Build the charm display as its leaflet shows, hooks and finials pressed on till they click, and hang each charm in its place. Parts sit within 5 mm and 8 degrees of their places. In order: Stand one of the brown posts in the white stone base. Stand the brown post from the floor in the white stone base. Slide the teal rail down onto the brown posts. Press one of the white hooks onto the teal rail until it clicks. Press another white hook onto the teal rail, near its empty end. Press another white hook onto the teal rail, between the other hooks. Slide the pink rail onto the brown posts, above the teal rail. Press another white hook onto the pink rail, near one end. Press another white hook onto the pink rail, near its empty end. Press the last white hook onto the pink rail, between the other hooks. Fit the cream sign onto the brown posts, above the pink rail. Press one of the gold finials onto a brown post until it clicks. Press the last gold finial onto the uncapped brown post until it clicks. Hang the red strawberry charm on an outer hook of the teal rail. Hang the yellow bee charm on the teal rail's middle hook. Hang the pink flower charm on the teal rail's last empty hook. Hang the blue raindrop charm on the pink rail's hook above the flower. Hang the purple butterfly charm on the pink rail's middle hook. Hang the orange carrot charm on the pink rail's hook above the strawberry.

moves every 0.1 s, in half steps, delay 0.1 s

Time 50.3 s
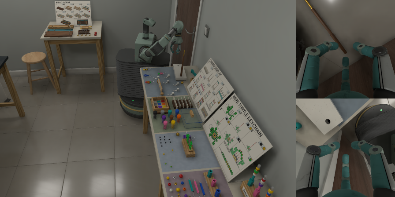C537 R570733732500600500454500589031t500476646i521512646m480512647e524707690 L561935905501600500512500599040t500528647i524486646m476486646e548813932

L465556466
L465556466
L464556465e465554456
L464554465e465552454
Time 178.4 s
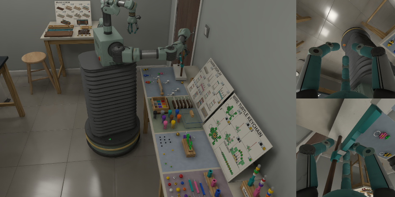C537 R574733704496598518400497495026t500461648i512506648m492507646e544688631 L469708779500600500595500469032t500524646i521488647m479488647e407655812

R499428498m499499500e498462517
R498412497t500501500i501500500
R498408497t500502499m498500501
R498406497
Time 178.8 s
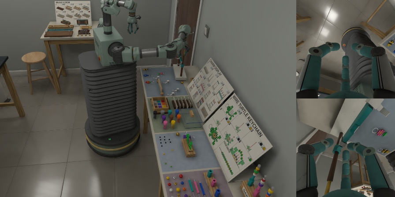C537 R574722704496598518400497495027t500460648i513506648m491506646e544680632 L469708779500600500595500469032t500524646i521488647m479488647e407655812

R499406498
R499406498
R492416493499498498500
R482432486
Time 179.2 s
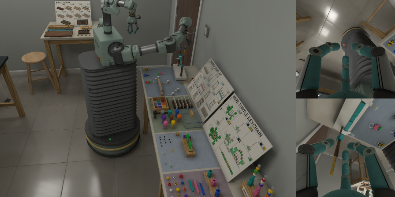C537 R574709704496598518400497495026t500462647i513506648m490506647e542672634 L469708779500600500595500469032t500524646i521488647m479488647e407655812

R461458472496496498500
R435488454494494499500
R412514439493492498500
R397536430490490497500
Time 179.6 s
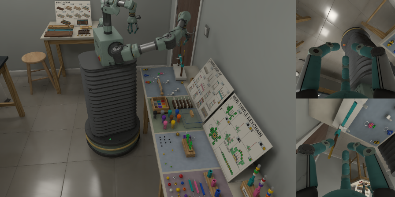C537 R569700700497599517400498493026t500462647i513506648m490506647e541666631 L469708779500600500595500469032t500524646i521488647m479488647e407655812

R395550424490490497500
R398560421489490498500
R406568418489490498500e498552424
R415576416489488498500e495558424
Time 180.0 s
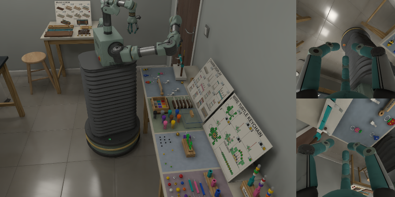C537 R550709686499599510401500487026t500462647i513506648m490506647e541673612 L469708779500600500595500469032t500524646i521488647m479488647e407655812

R427584412489488498500
R441592412490488500500
R460598410490490500500
R481604412490490500500
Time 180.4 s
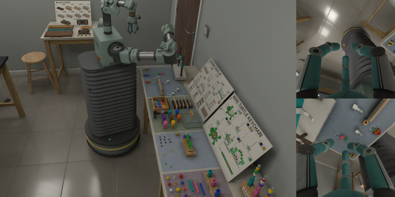C537 R540722673500600505402501481026t500462647i513506648m490506647e540681602 L469708779500600500595500469032t500524646i521488647m479488647e407655812

R504606415492492499500
R527608422494494499500
R538600437
R540588453
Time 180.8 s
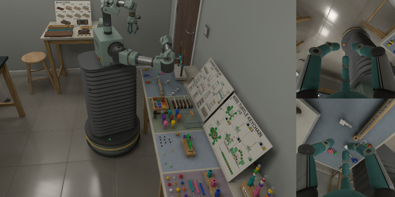C537 R539740659500600500403500476026t500462647i513506648m490506647e536690589 L469708779500600500595500469032t500524646i521488647m479488647e407655812

R528562471
R516534485
hold
hold
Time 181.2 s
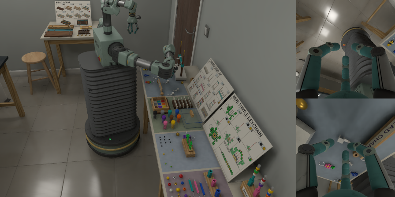C537 R545752653500600500403500476026t500462647i513506648m490506647e533696584 L469708779500600500595500469032t500524646i521488647m479488647e407655812

hold
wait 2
R498496501
R497496502
hold
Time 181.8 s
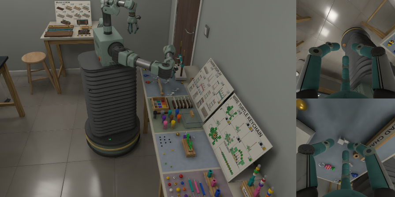C537 R545752653500600500403500476026t500462647i513506648m490506647e533696584 L469708779500600500595500469032t500524646i521488647m479488647e407655812

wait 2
Rt500502500i497500500m502499500
hold
Rt500502500
Ri497499499m502499500
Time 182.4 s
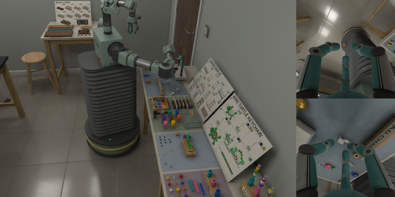C537 R545752653500600500403500476023t500464647i510506648m492505647e533696584 L469708779500600500595500469032t500524646i521488647m479488647e407655812

Ri497498499
Rm501499500
Ri498499499
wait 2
R499516498
R498532501
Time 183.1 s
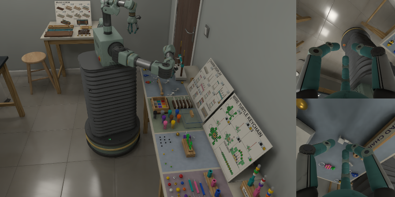C537 R545752653500600500403500476019t500464647i508504647m493504647e533697584 L469708779500600500595500469032t500524646i521488647m479488647e407655812

R497544500
R500540500
R499534498
R499526498
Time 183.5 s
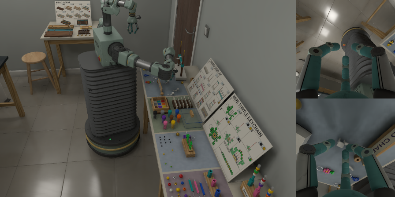C537 R545759653500600500403500476019t500464647i508504647m493504647e533701584 L469708779500600500595500469032t500524646i521488647m479488647e407655812

R497516500
hold
R499502498
hold
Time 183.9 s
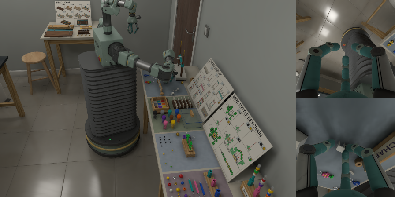C537 R545762653500600500403500476019t500464647i508504647m493504647e533702584 L469708779500600500595500469032t500524646i521488647m479488647e407655812

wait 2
Rt500501501
hold
Rt500501501
Rt500502501
hold
Rt500502501
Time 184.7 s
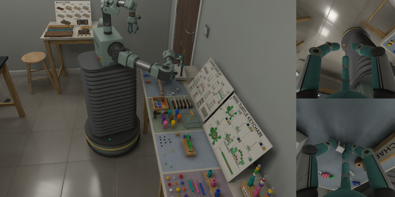C537 R545762653500600500403500476018t500466648i508504647m493504647e533702584 L469708779500600500595500469032t500524646i521488647m479488647e407655812

Rt500503500
Rt500504500
Rt500504500
Rt500504500
Rt500504500
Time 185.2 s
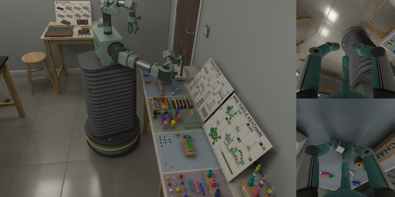C537 R545762653500600500403500476015t500471649i508504647m493504647e533702584 L469708779500600500595500469032t500524646i521488647m479488647e407655812

Rt500505499
Rt500506499i499499500
Rt500506498i499498500
R497498500t500506498m501499499
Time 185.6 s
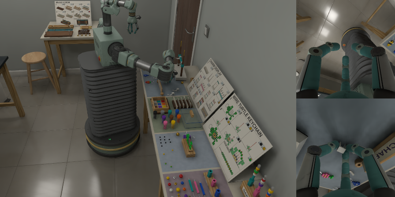C537 R545762653500600500403500476013t500474649i507505647m492505647e533702584 L469708779500600500595500469032t500524646i521488647m479488647e407655812

Rt500507498m502499499
Rt500507498m502498499
Rm502497498
hold
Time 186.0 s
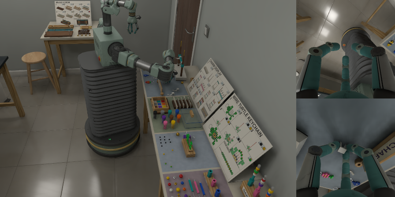C537 R545762653500600500403500476012t500476648i508505648m493506647e533702584 L469708779500600500595500469032t500524646i521488647m479488647e407655812

R499490498
R499472498
R496446501
R486424505
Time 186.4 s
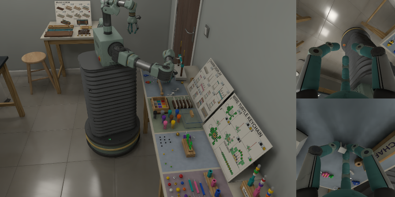C537 R545760653500600500403500476012t500476648i508505648m493505647e533700584 L469708779500600500595500469032t500524646i521488647m479488647e407655812

R477404512
R470390520
R469380528500502500500
R471376534500506500500
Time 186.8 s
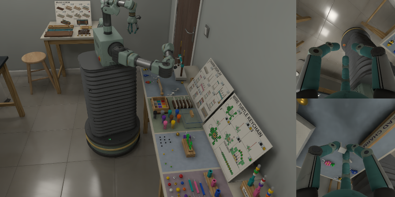C537 R542745655500600500403500476012t500476648i508505648m493505647e535691587 L469708779500600500595500469032t500524646i521488647m479488647e407655812

R477376542500510500500
R487378550501512502500
R503384558501512502500
R522394566500510500500
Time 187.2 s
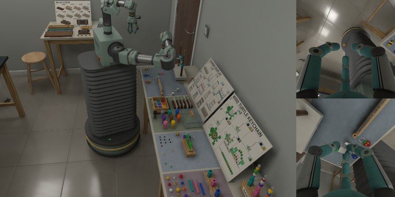C537 R539724663500600500402500481012t500476648i508505648m493505647e538679596 L469708779500600500595500469032t500524646i521488647m479488647e407655812

R544412572500510500500
R565436576500510500500
R584462575500510500500
R598486571500510500500
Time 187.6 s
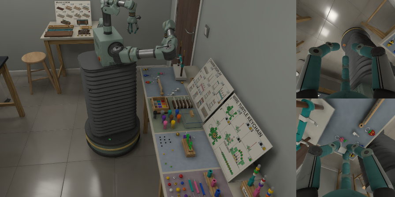C537 R544711674500600500401500487012t500476648i508505648m493505647e540671606 L469708779500600500595500469032t500524646i521488647m479488647e407655812

R606508565500512497500
R609528558500512497500
R600542550500510497500
R585550536502508499500
